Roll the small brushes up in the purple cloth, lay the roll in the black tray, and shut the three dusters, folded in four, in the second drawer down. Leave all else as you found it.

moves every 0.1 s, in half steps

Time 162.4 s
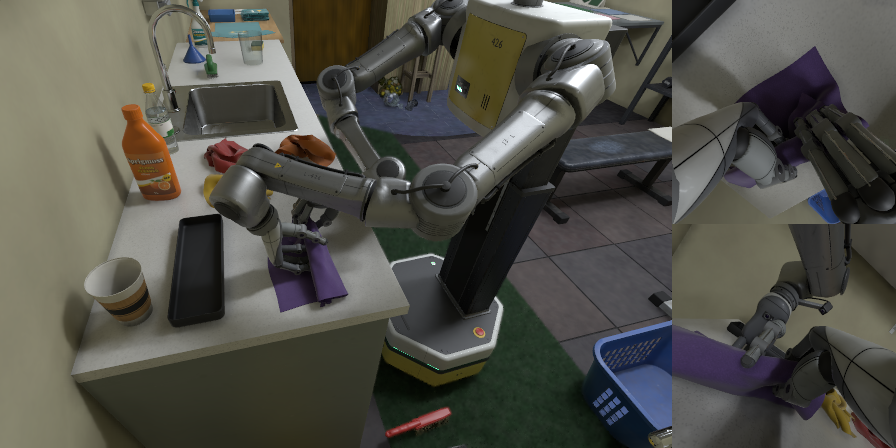C542 R480635395444582485421442479001t516537634i526558636m506551634r489551632e501590490 L490637382589540523539408510013t515472635i525443636m506442635r489432631e542587361

Rt501513496 Lt502483496m500503499
Rt501513496 Lt502483496i498509497r500502499
Rt501513496 Lt502483496
Rt501513496 Lt501487497i498505498m500499499r500499500
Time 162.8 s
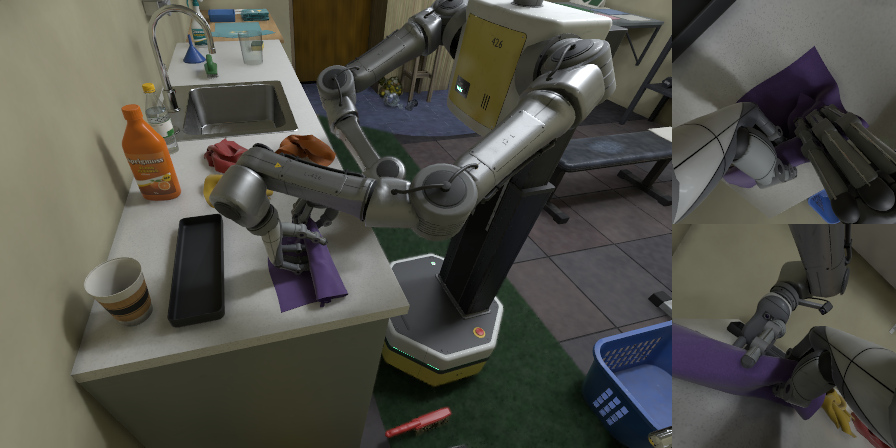C542 R480635395444582485421442479000t516538634i526557636m506551634r489551632e501590490 L490637382589540523539408510013t515472635i526444636m507442635r489434631e542587361

Rt501513496 Lt500496498i500493500m500489500r500493501
Rt501513496 Lt499504499i501482500m500481501r500489501
Rt501512497 Lt499506500i500480500m500485501r500489500
Rt501512497 Lt499508500i499482499m500488500r500492500
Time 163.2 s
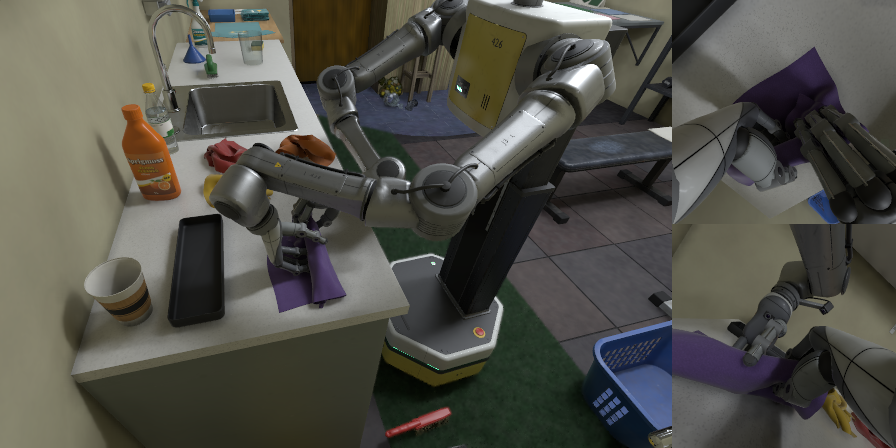C542 R480635395444582485421443479000t517538634i526556636m506551635r489551632e501590490 L489636382589540523539408510030t514475634i526429637m507427635r489424632e542587361

Rt501512497 Lt499504500m500492500
Rt501512496 Lm500492500
Rt501512496 Lm500493501
Rt501512496 Lt500499500m500493501
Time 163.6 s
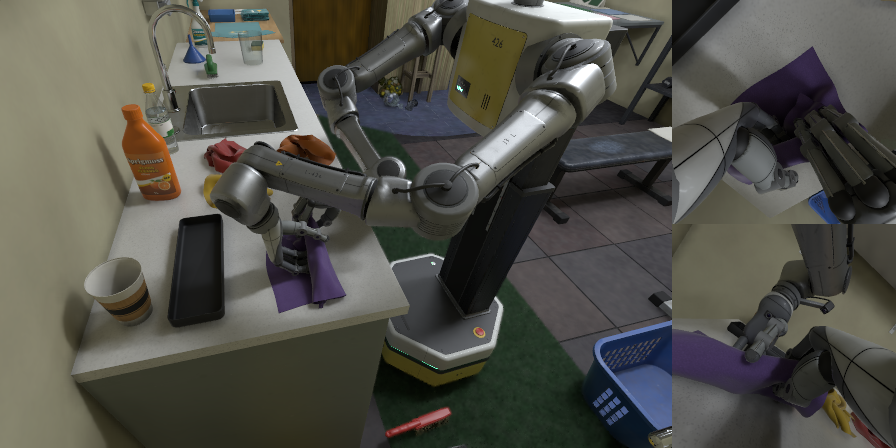C542 R480635395444582485421443479000t517538634i526556636m506551635r489551632e501590490 L489636382588541523540409511041t514479634i525420636m507423635r489420632e542586360

Rt501512497 Lm500492501
Rt501512497
Rt501512497 Lm500492500
Rt501512496 Lm500492500
Rt501512496 Lm499491501
Rt501512496 Li500501500
Rt501512497 L502506500
Rt501512497 L496504497500498500500m500491501e491488504
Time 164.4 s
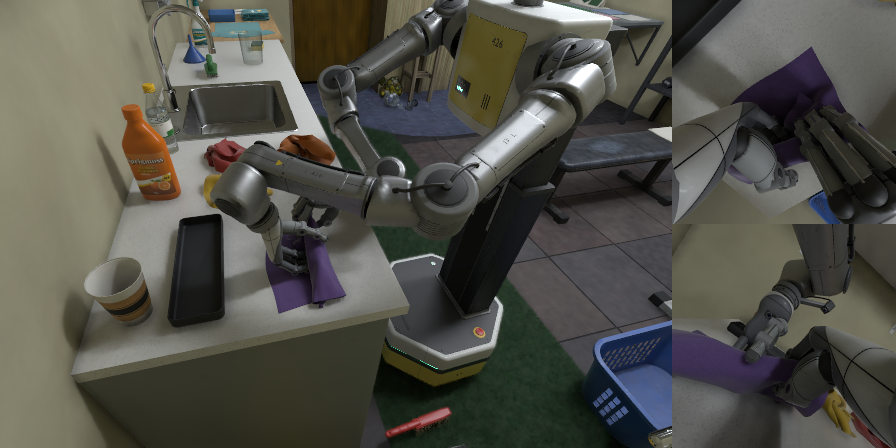C542 R480635395444582485421443479000t517538634i526556636m506551635r489551632e501590490 L489636383588541523540409511040t514478634i525421635m506422635r489420632e542586360

Rt501512497 L487502495499498506500t500501500i500499500m500490501e487478502
Rt501512496 L475496491498500512500t499504500i500495500m500486500r500496500e490468498
Rt501512496 L467490490497500518500t499507500i500492500m500482500r500493500e489462496
Rt501512496 L468484486494498521500t499508500i500490500m500481499r500492500e492456486
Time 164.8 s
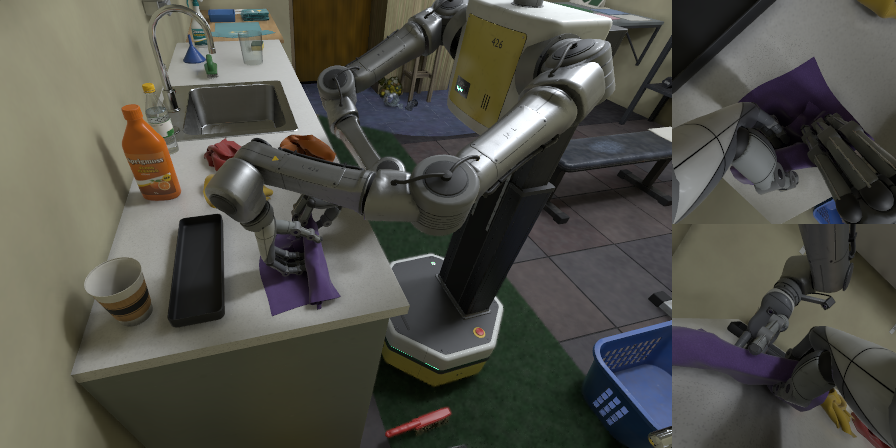C542 R480635395444582486421443479000t517539634i526556636m506551635r489551632e501590490 L484635381584549523547413512049t513481634i525417635m506414635r489416632e541581359

Rt501512497 L470480484493498523500i500491500m500484499e500454480
Rt501512497 L482476478493500525500i500494500e512464470
Rt501512497 L492472476493500525500i500499500m500502501
Rt501512497 L506472471493500525500i500502500m500510501
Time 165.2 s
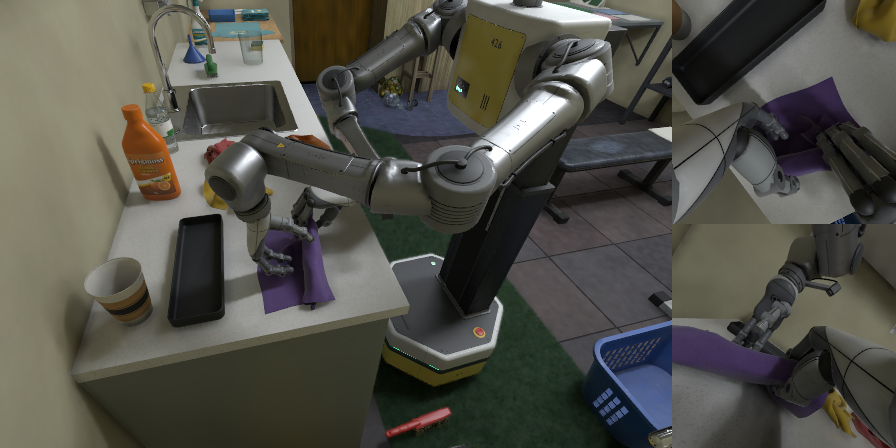C542 R480635395444582485421443479000t517539634i526556636m506551635r489551632e501590490 L479631376575563520561423517066t512487634i525409635m506400634r489411632e545574352

Rt501512496 L512474468495500524500m500511501
Rt501512496 L517474467495500524500
Rt501512496 L517474465493500523500
Rt501512497 L517474465493498523500m500501500
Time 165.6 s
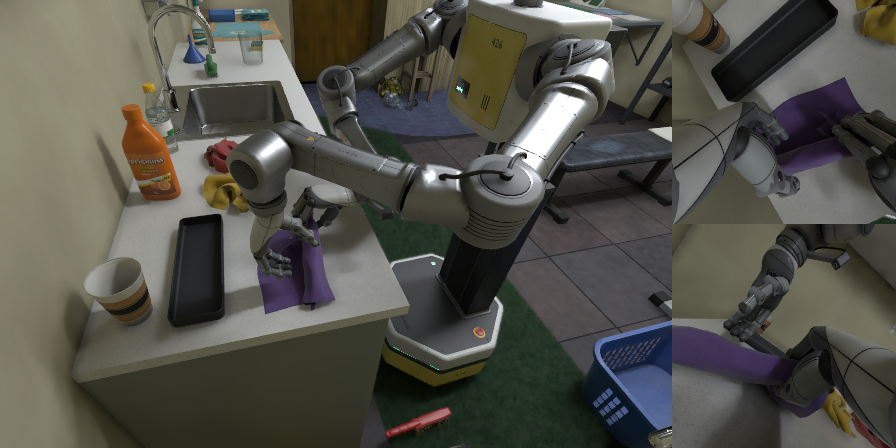C542 R480635395444582485421443479000t517539634i526556636m506551635r489551632e501590490 L481626368563576516574435519060t512487634i525411635m506410635r489411632e555572342

Rt501512497 L519476465493498523500
Rt501512497 L523480466495500524500
Rt501512496 L526482468495502524500
Rt501512496 L530486469495506526500e564500465
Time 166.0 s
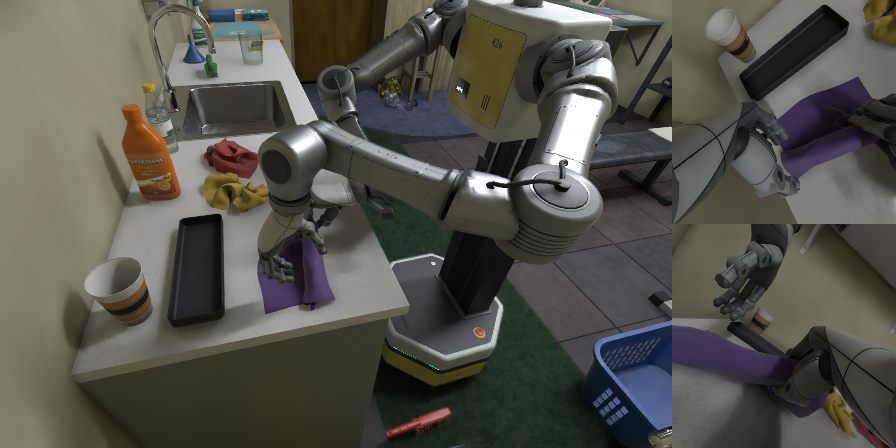C542 R480635395444582485421443479000t517539634i526556636m506551635r489551632e501590490 L485622360548587513584450522060t512487634i525411635m506411635r489411632e568570333

Rt501512496 L534490470495508527500e574504465
Rt501512497 L538494471495508527500
Rt501512497 L540494471495508527500
Rt501512497 L540494473497510528500
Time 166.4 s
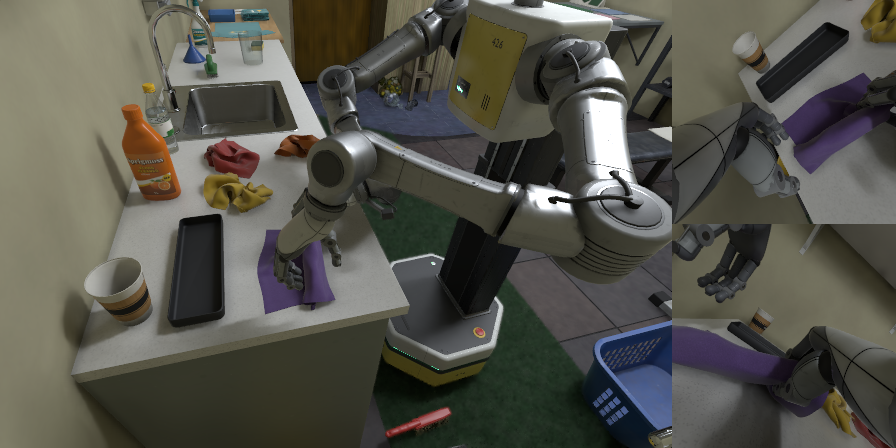C542 R480635395444582485421443479000t517539634i526556636m506551635r489551632e501590490 L491620353530595507593469518060t512487634i525411635m506411635r489411632e585570326

Rt501512496 L542494473496510530500
Rt501512496 L542496471494510529500
Rt501512496 L540496471495510527500
Rt501512497 L533498478497508524500
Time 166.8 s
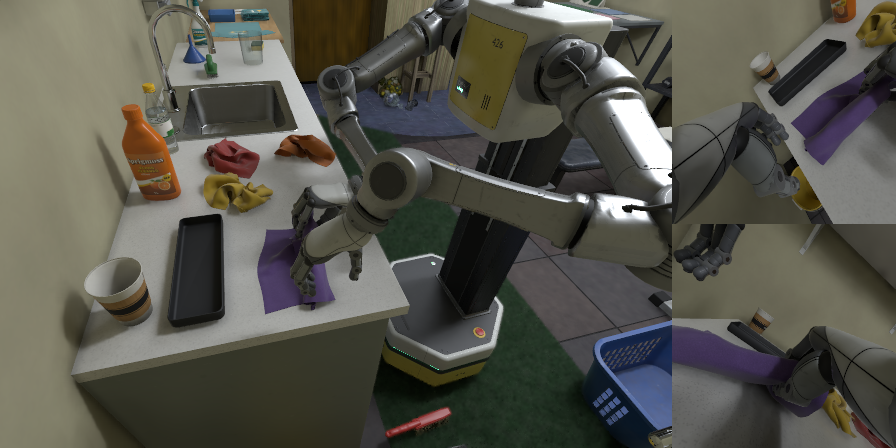C542 R480635395444582485421442479000t517539634i526556636m506551635r489551632e501590490 L499619347509600501599490511060t512487634i525411635m506411635r489411632e604567321

Rt501512497 L525498485499504518500
Rt501512497 L516500493498502510500
Rt501512496
Rt501512496
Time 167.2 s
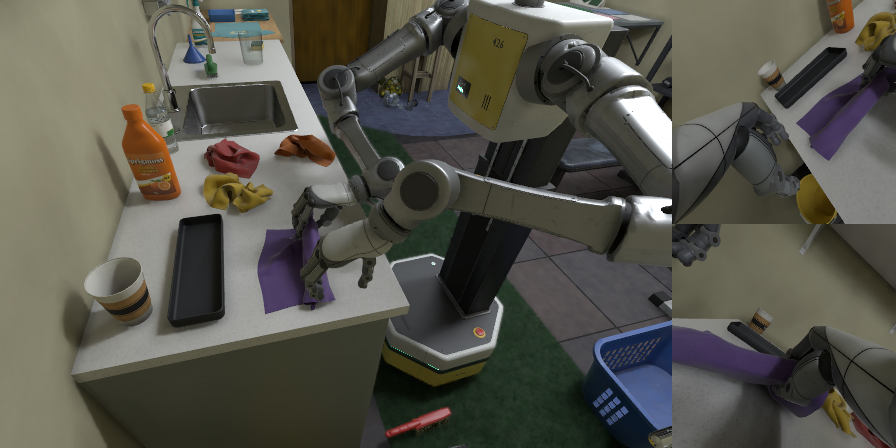C542 R480635395444582485421442479000t517539634i526556636m506551635r489551632e501590490 L502618344501600500600499509060t512487634i525411635m506411635r489411632e612565321

Rt501512496
Rt501512497
Rt501512497
Rt501512497
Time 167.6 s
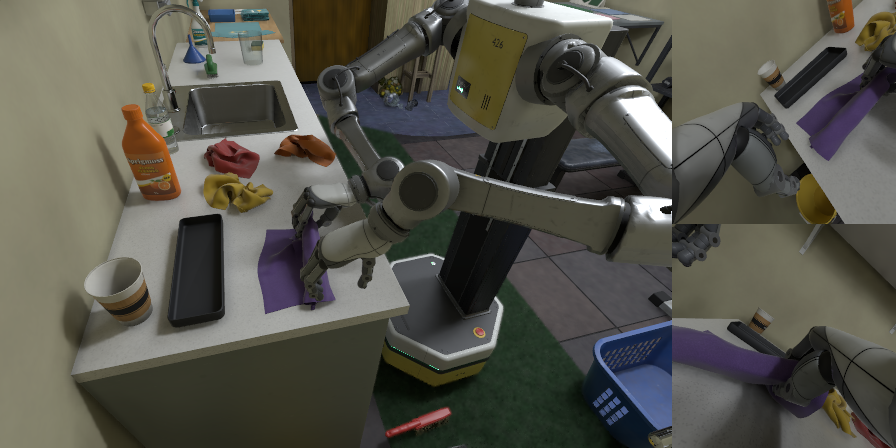C542 R480635395444582485421443479000t517539634i526556636m506551635r489551632e501590490 L502618344501600500600499509060t512487634i525411635m506411635r489411632e612565321

Rt501512496
Rt501512496
Rt501512496
Rt501512497
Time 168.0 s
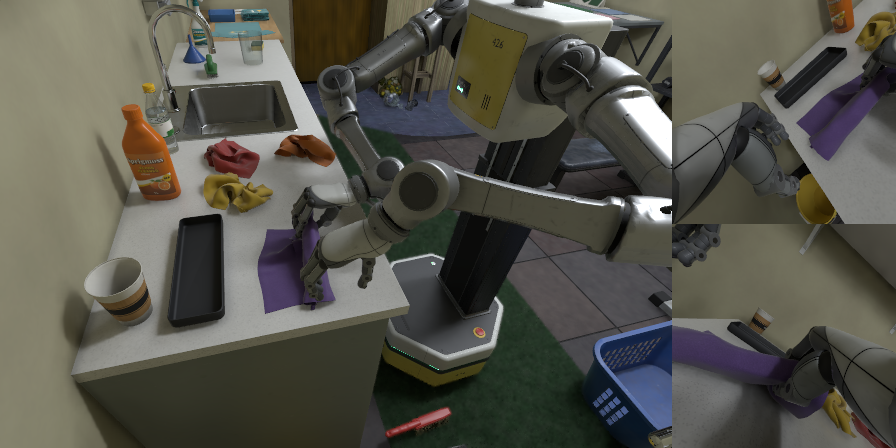C542 R480635395444582485421443479000t517539634i526556636m506551635r489551632e501590490 L502618344501600500600499509060t512487634i525411635m506411635r489411632e612565321

Rt501512497
Rt501512497
Rt501512496
Rt501512496
Rt501512496
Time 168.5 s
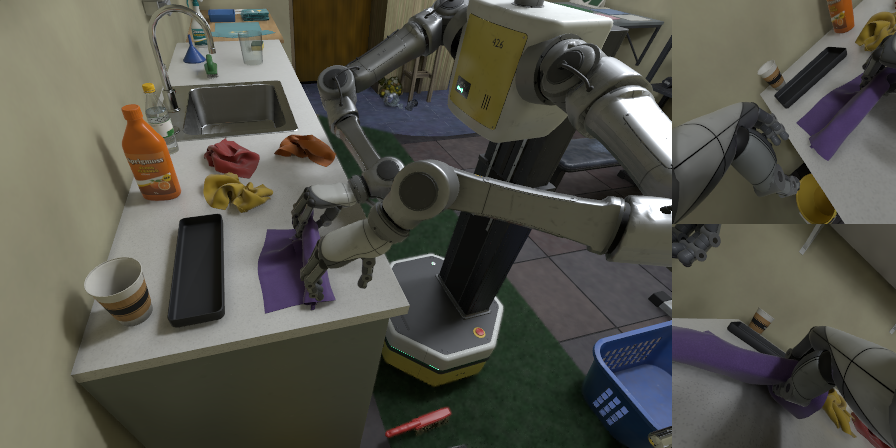C542 R480635395444582485421443479000t517539634i526556636m506552635r489551632e501590490 L502618344501600500600499509060t512487634i525411635m506411635r489411632e612565321

Rt501512497
Rt501512497
Rt501512497
Rt501512496
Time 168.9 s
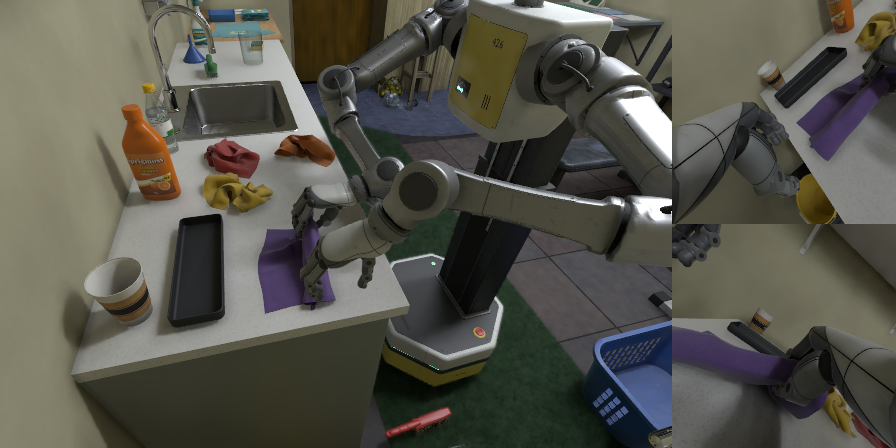C542 R480635395444582485421443479000t517539634i526556636m506552635r489551632e501590490 L502618344501600500600499509060t512487634i525411635m506411635r489411632e612565321

Rt501512496
Rt501512496
Rt501512497
Rt501512497
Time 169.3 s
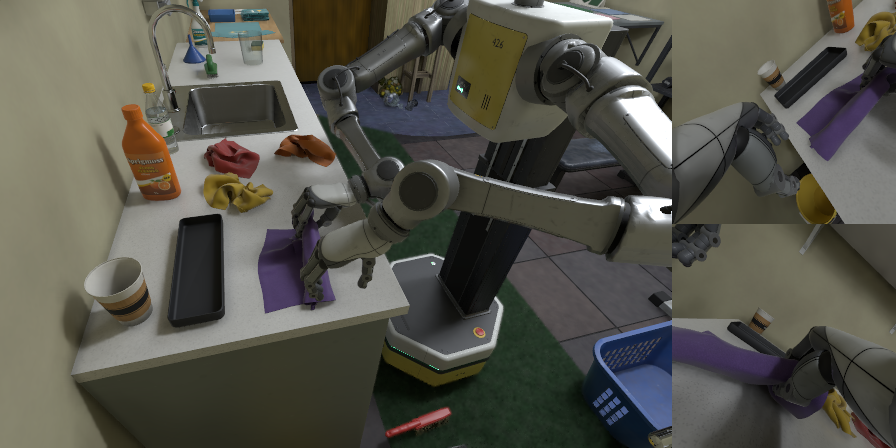C542 R480635395444582485421443479000t517539634i526556636m506551635r489551632e501590490 L502618344501600500600499509060t512487634i525411635m506411635r489411632e612565321

Rt501512497
Rt501512496
Rt501512496
Rt501512496
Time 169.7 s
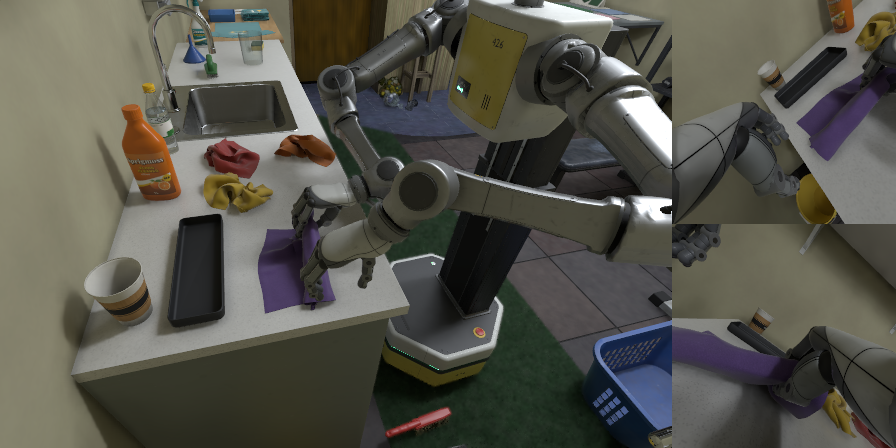C542 R480635395444582485421443479000t517539634i526556636m506552635r489551632e501590490 L502618344501600500600499509060t512487634i525411635m506411635r489411632e612565321

Rt501512497
Rt501512497
Rt501512497
Rt501512496
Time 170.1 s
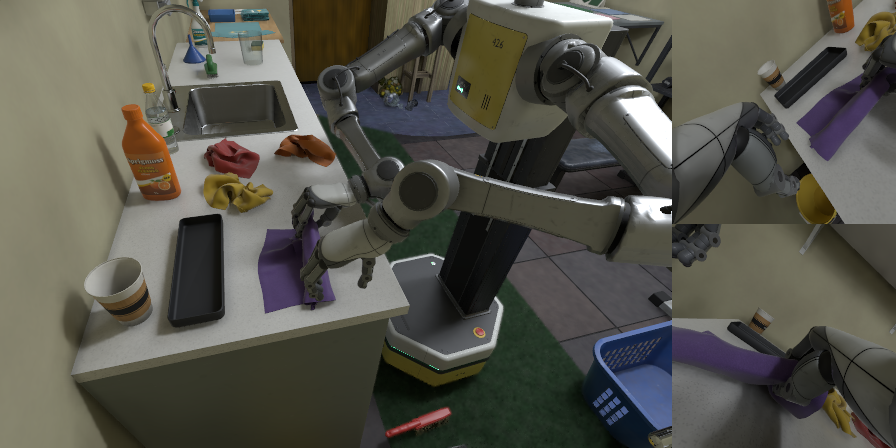C542 R480635395444582485421443479000t517539634i526556636m506552635r489551632e501590490 L502618344501600500600499509060t512487634i525411635m506411635r489411632e612565321

Rt501512496
Rt501512496
Rt501512497
Rt501512497
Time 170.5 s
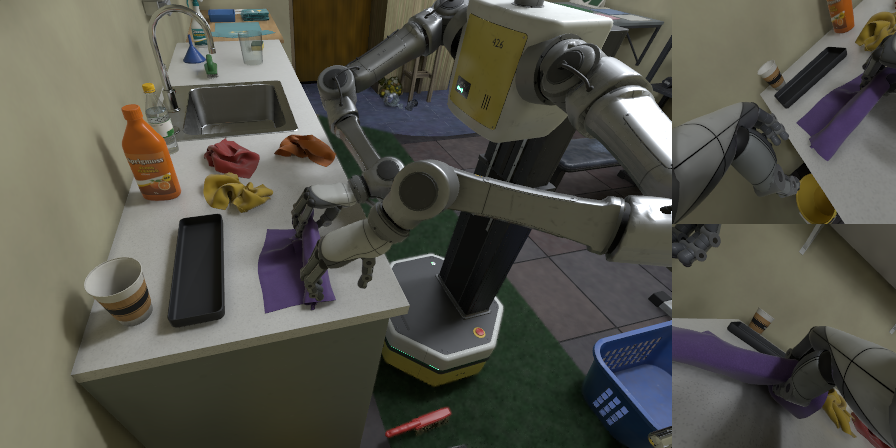C542 R480635395444582485421443479000t517539634i526556636m506552635r489551632e501590490 L502618344501600500600499509060t512487634i525411635m506411635r489411632e612565321

Rt501512497
Rt501512496
Rt501512496
Rt501512496
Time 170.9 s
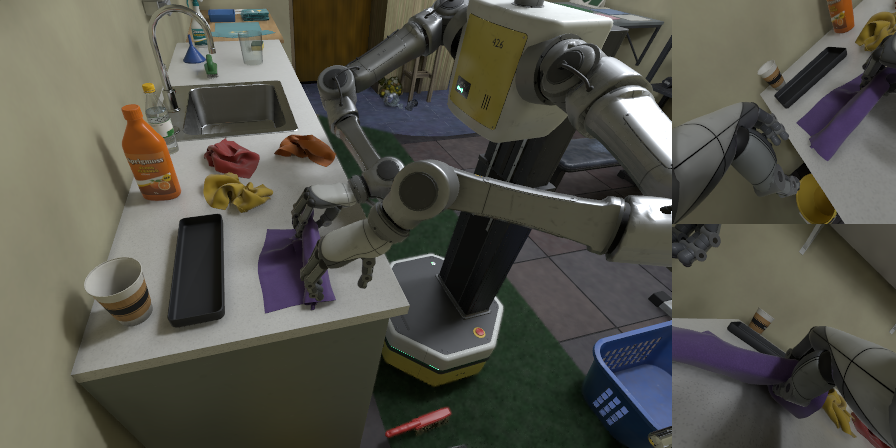C542 R480635395444582485421443479000t517539634i526556636m506552635r489551632e501590490 L502618344501600500600499509060t512487634i525411635m506411635r489411632e612565321

Rt501512497
Rt501512497
Rt501512497
R502500502499500494500t501512496
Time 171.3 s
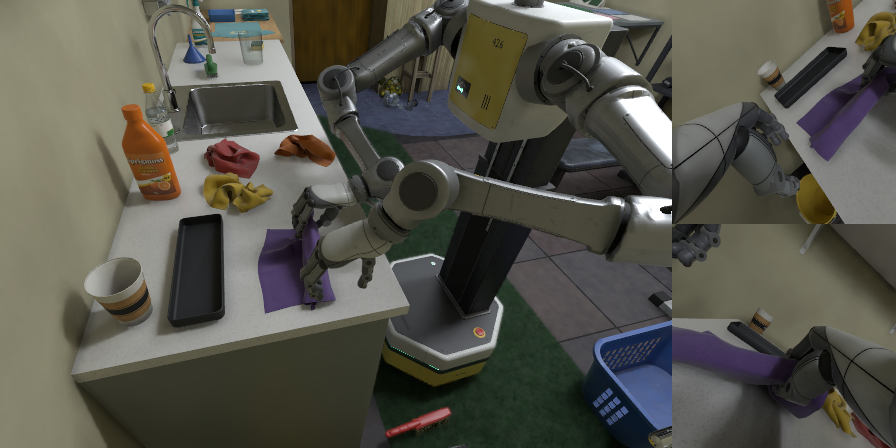C542 R480635395445582485421443479000t517539634i526556636m506552635r489551632e501590490 L502618344501600500600499509060t512487634i525411635m506411635r489411632e612565321

R502500502500500488500t501512496
R501500504502500480500t501512496
R502500502503500474500t501512497
R502498502503500472500t501512497
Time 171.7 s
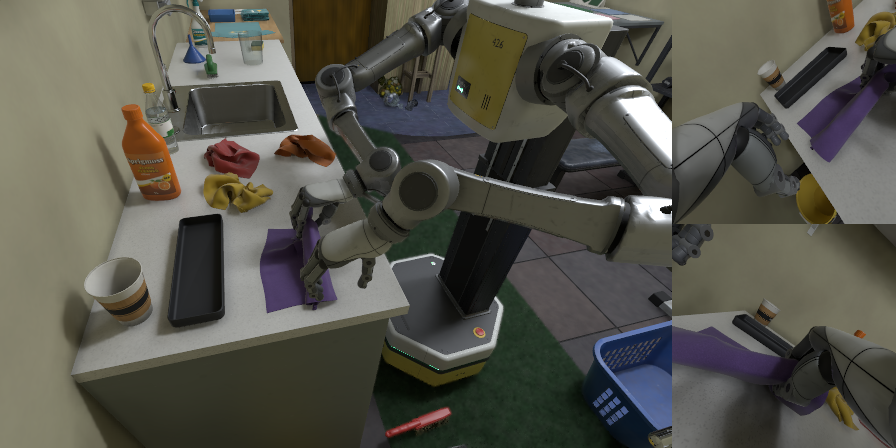C542 R481635395458590487413456478000t517539634i526556636m506552635r489551632e500590492 L502618344501600500600499509060t512487634i525411635m506411635r489411632e612565321

R502498502501500472500t501512497e490486508
R502500502501498472500t501512496
R502500502503498472500t501512496
R503500505504498470500t501512496
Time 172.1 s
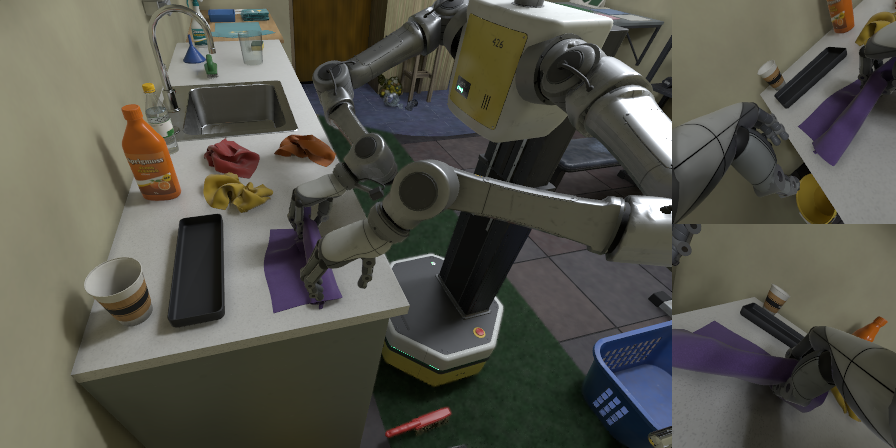C542 R482636395477597489406475476000t517539634i526556636m506552635r489551632e498588494 L502618344501600500600499509060t512487634i525411635m506411635r489411632e612565321

R501498504501498472500t501512497
R501498504501498472500t501512497
R502500502503498472500t501510497i497492497
R502500502503498472500t501506498i498494498m500499499e494484499
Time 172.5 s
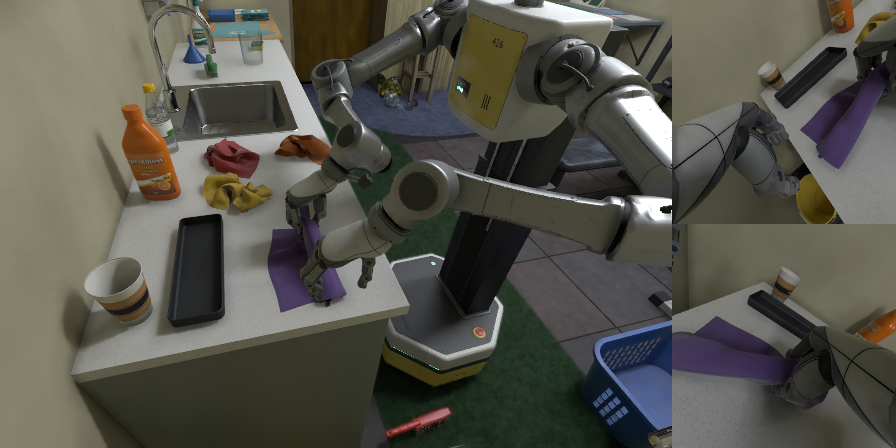C542 R483636396498600491403496475000t517539634i525556636m506552635r489551632e497588496 L502618344501600500600499509060t512487634i525411635m506411635r489411632e612565321

R502498502503498472500t500505499m500499500
R502498502503496472500
R502500502501496472500
R501500504501498472500
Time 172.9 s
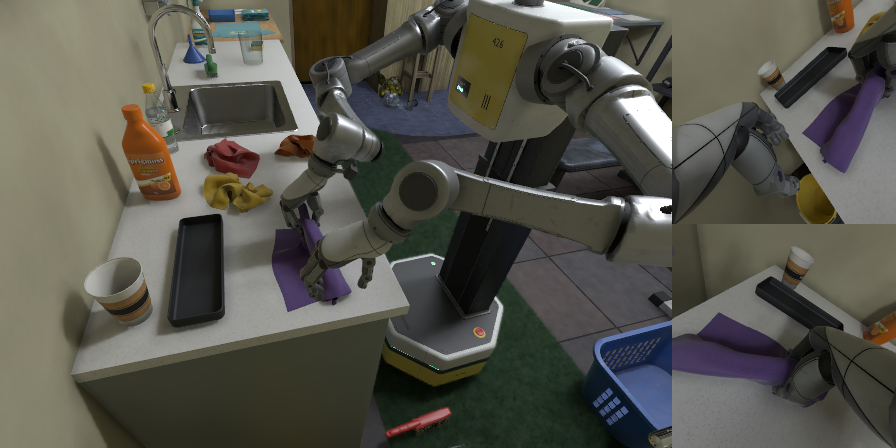C542 R483636395519598493405516473000t516538635i525556636m506551635r489551632e496586497 L502618344501600500600499509060t512487634i525411635m506411635r489411632e612565321

R501500504503498472500
R502500502503496472500
R502500502501496472500
R502500502501496472500
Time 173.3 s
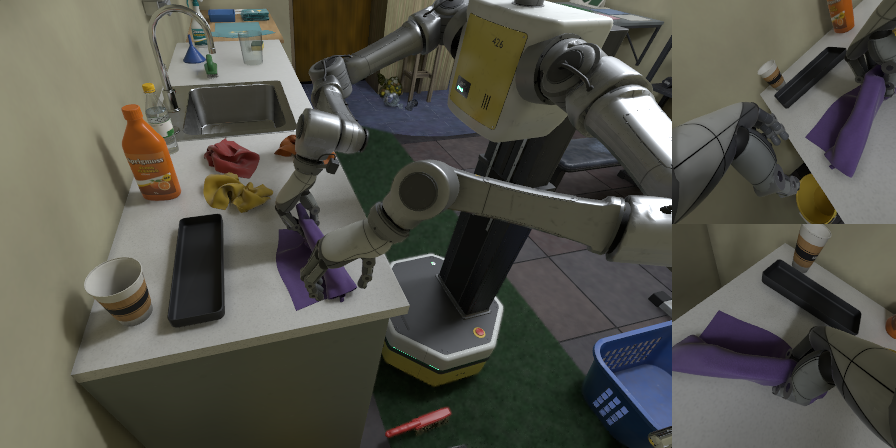C542 R484636396539592496411536471000t516538635i525556636m506551635r489551632e496585496 L502618344501600500600499509060t512487634i525411635m506411635r489411632e612565321

R502498502503496472500
R502498502503494474500
R502500502503494474500
R501500504503496472500
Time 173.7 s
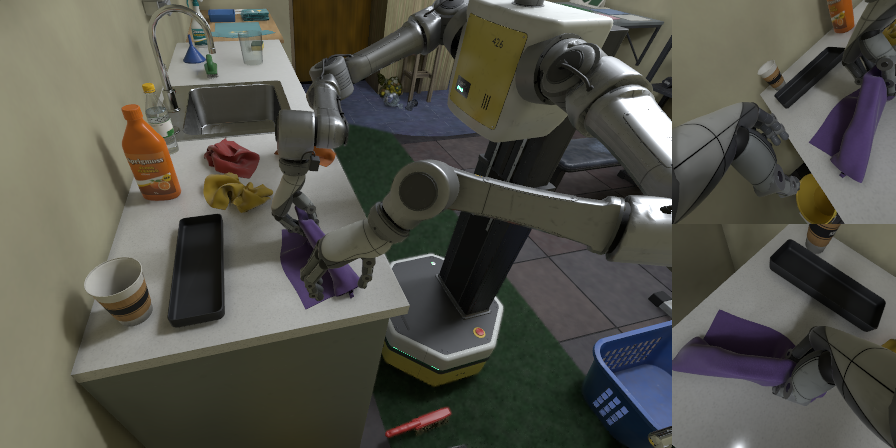C542 R485635396556583500421553469000t516538635i525556636m506551635r489551632e497584493 L502618344501600500600499509060t512487634i525411635m506411635r489411632e612565321

R502500502501496472500
R502500502501494474500
R501500504503494474500
R501500504503494472500t501506498m500498499
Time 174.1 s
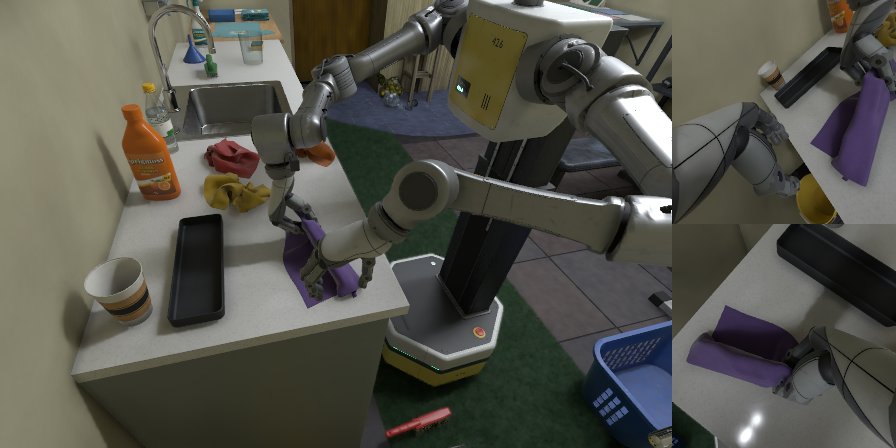C542 R486635396572570504435569468000t517539635i525553635m506552635r489551632e499582488 L502618344501600500600499509060t512487634i525411635m506411635r489411632e612565321

R502502502503494472500
R502500502503494474500
R504500503503494476500t501507498i499496499
R503500505502496480500t501507498e523466443
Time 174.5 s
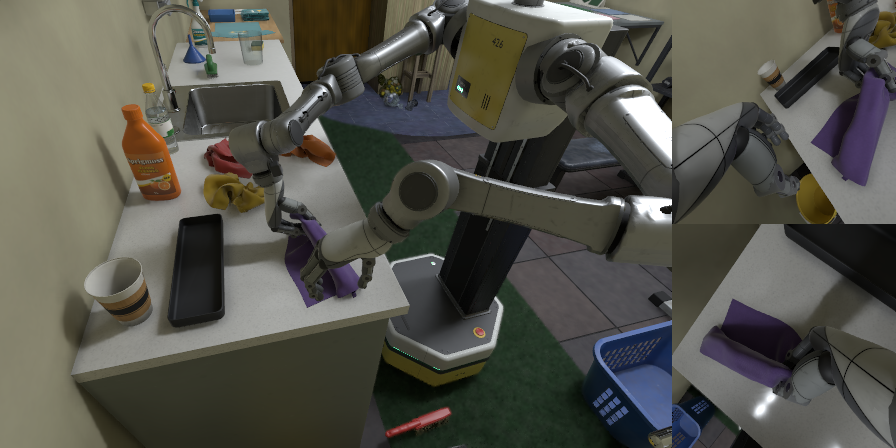C542 R487634396584554509451581467000t517539634i525553635m506552635r489551632e503579479 L502618344501600500600499509060t512487634i525411635m506411635r489411632e612565321

R505500505501498486500t501507498
R503498505501498494500t501509498i499495498m500497499
Rt501509497
Rt501509497
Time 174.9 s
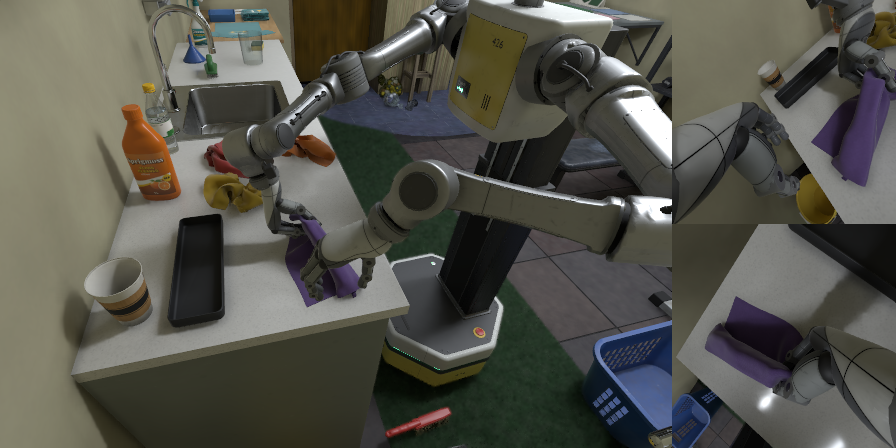C542 R487634396586550510455583467000t517539634i525553635m507552636r489551632e505576473 L502618344501600500600499509060t512487634i525411635m506411635r489411632e612565321

Rt501510497
Rt501510497i498494498
Rt501510497
R505500507t501510497
Rt501511497
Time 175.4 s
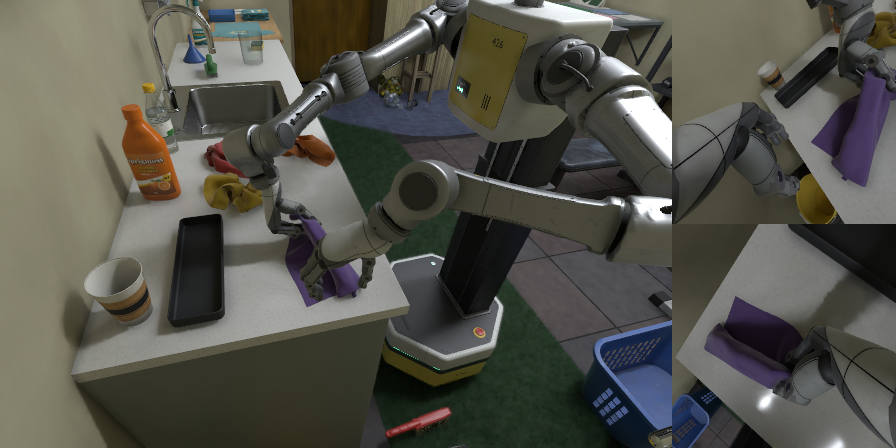C542 R487634396586550510455583467000t517539634i525553635m507552636r489551632e505576474 L502618344501600500600499509060t512487634i525411635m506411635r489411632e612565321

Rt501511497
R505498505t501511497m500497498
Rt501512496
Rt501512496i499493497m499496498
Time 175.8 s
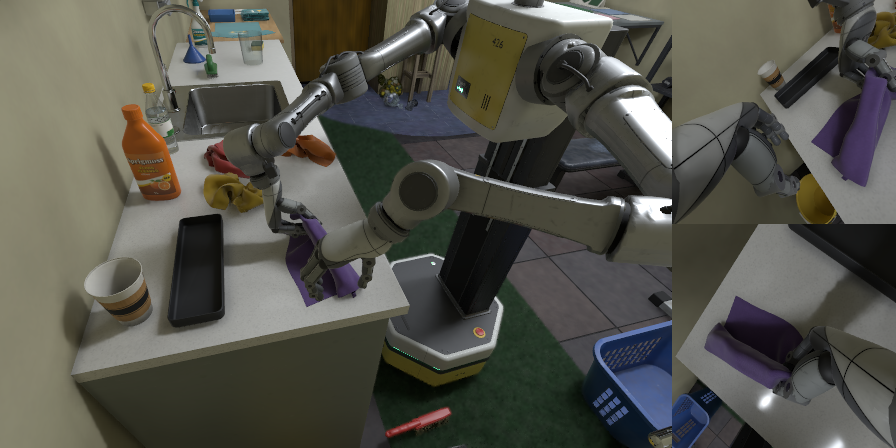C542 R487634397586550510455583467000t517539635i525553635m507552635r489551632e505576475 L502618344501600500600499509060t512487634i525411635m506411635r489411632e612565321

Rt501512496m499496498
Rt501512496
Rt501512496
Rt501512496
Rt501512496 Lt500501500r500499500
Rt501513496 L503500507502498502500t500502500i500499500m500499500r500498500
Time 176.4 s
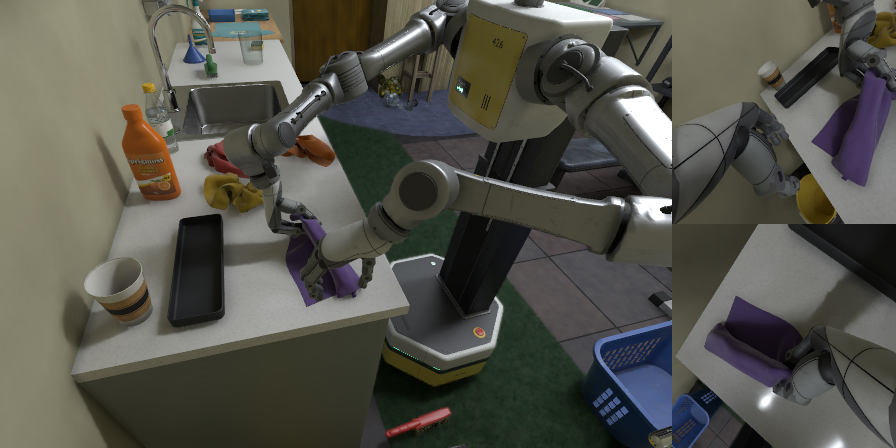C542 R487634397586550510455583467000t517540634i526553635m506552636r489551632e505576475 L502618344501600500600499509060t512487634i525411635m506411635r489411632e612565321

Rt501513496 L506502513502494509500
Rt501513496 L508504524503488515500
Rt501513496 L510504534504482519500i500499500
Rt501512496 L510506541506478522500
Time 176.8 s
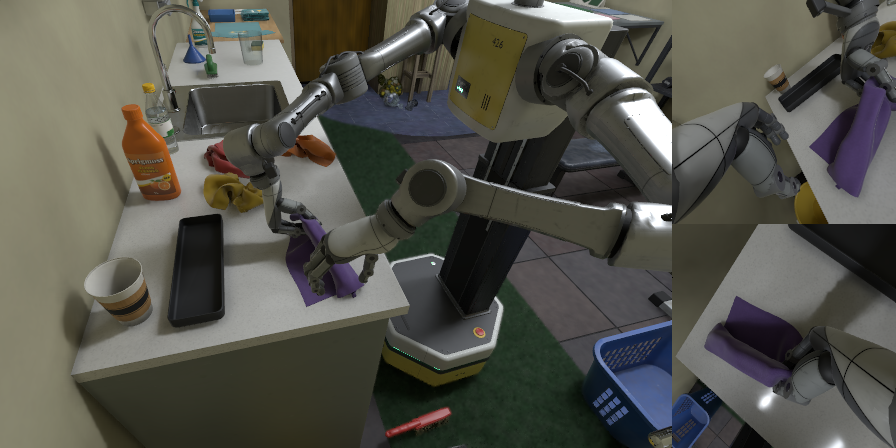C542 R487634397586550510455583467000t517540634i526553635m506552636r489551632e505576475 L502619349492600503598508517062t512489634i525410635m506410635r489409632e616569321

Rt501512496 L510508541508476524500
Rt501512496 L509506540508478524500
Rt501513496 L509506540508478524500
Rt501513496 L511508541508478524500
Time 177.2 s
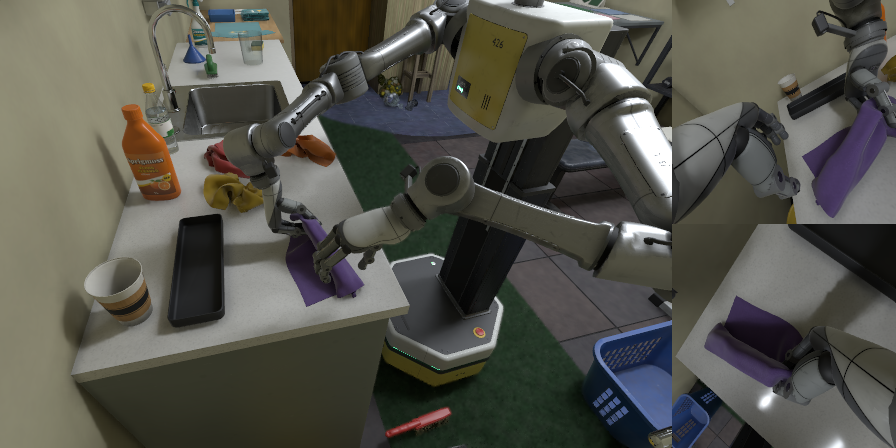C542 R487634397586550510455583467000t517540634i526553635m506552636r489551632e505576475 L503619357474597505591522534063t512489634i525409635m506410635r489409632e620582324

Rt501512496 L510508543506476523500
Rt501512496 L510508543506476523500e503584535
Rt501512496 L508508542506478523500e503584539
Rt501513496 L509510540508478524500e501586547
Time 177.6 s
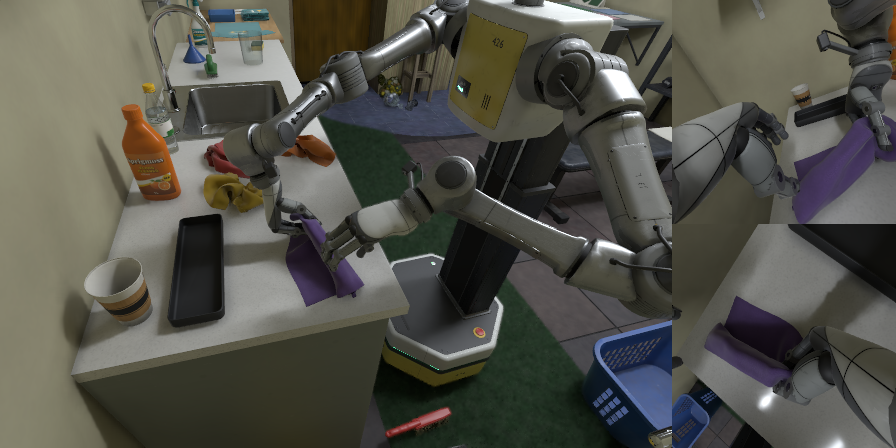C542 R487634397586550510455583467000t517540634i526553635m506552636r489551632e505576474 L504620365457590504579535550063t512489634i525409635m506410635r489409632e622600332

Rt501513496 L507512540508476524500e498590555
Rt501512496 L501516537504480519500
Rt501512496 L494524531504488513500
Rt501512496 L487532524500494508500
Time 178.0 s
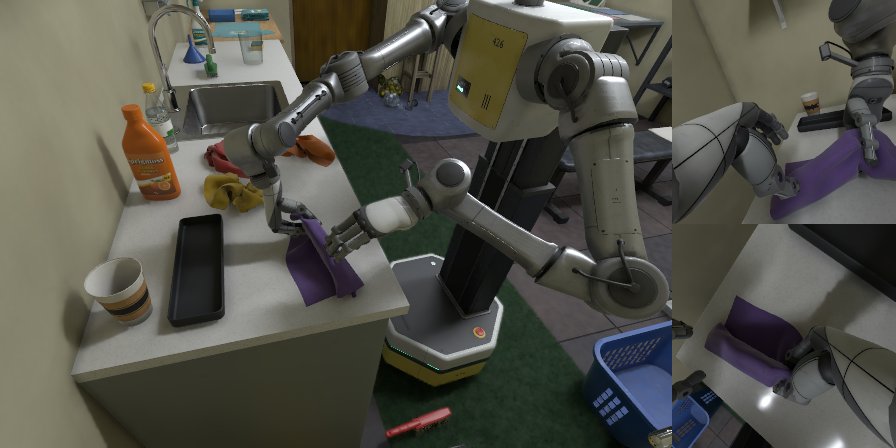C542 R487634397586550510455583467000t517540634i526553635m506552636r489551632e505576474 L504623371445583501567543561063t512489634i525409635m506410635r489409632e622617342

Rt501513496 L480536519
Rt501512496 L477538516
Rt501512496 L477538514500500500500e477516514
Rt501512496 L477540514e479514512
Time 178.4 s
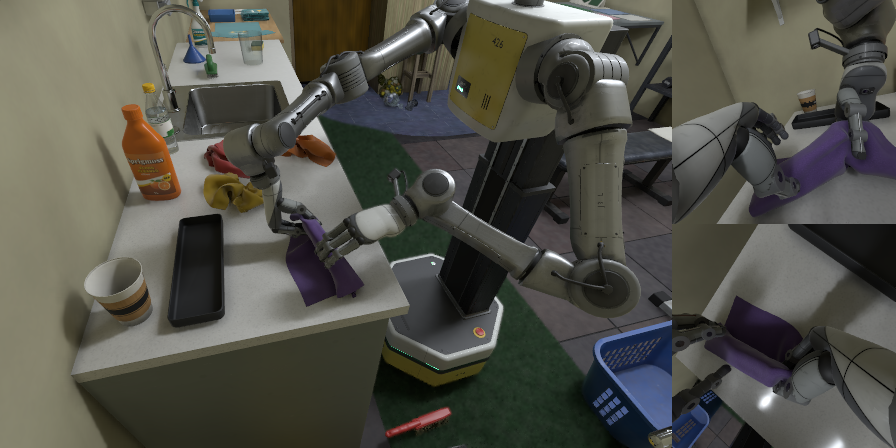C542 R487634397586550510455583467000t517540634i526553635m506552636r489551632e505576474 L499630374444583500565544562063t512489634i525409635m506410635r489409632e619623348

Rt501512496 L477540514
Rt501512496 L479534512
Rt501512496 L486526510
Rt501512496 L493514507
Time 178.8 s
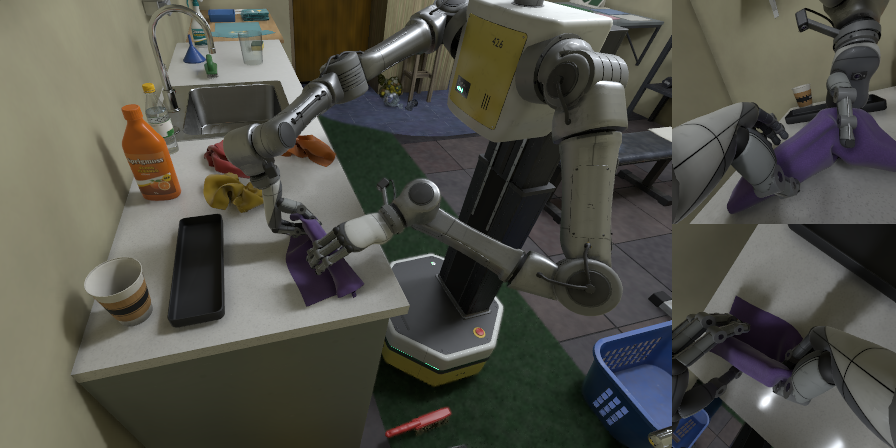C542 R487634397586550510455583467000t517540634i526553635m506552636r489551632e505576474 L495637376444583500565544562063t512489634i525409635m506410635r489409632e616626351

Rt501512496 L497506504
Rt501512496
Rt501512496
Rt501512496
Rt501512496 Lt501496500i500504500m500504500r500504500
Rt501512496 Lt501495500i500505500m500505500r500505500
